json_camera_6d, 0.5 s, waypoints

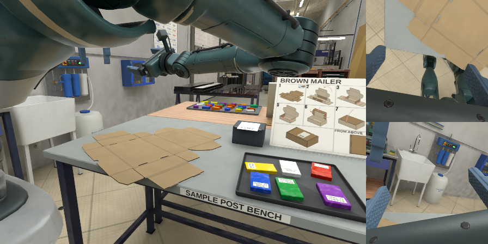R -144 -222 732, -73 -27 63, 62 -66 43, 110. L -320 -222 746, 0 97 25, 89 12 -43, 110. Base. Camera 1157, 0 -97 -25
{"right": {"position": [-0.144, -0.222, 0.732], "rotation": [-0.307, -0.701, -0.644, 0.615, -0.662, 0.428], "gripper": 0.110}, "left": {"position": [-0.320, -0.222, 0.746], "rotation": [0.449, -0.222, 0.866, 0.894, 0.116, -0.433], "gripper": 0.110}, "base": [0.000, 0.000, 0.000]}

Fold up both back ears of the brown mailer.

{"right": {"position": [-0.125, -0.044, 0.771], "rotation": [0.272, -0.801, 0.534, 0.786, 0.504, 0.357], "gripper": 0.110}, "left": {"position": [-0.320, -0.222, 0.746], "rotation": [0.449, -0.221, 0.866, 0.894, 0.116, -0.433], "gripper": 0.110}, "base": [0.000, 0.000, 0.000]}
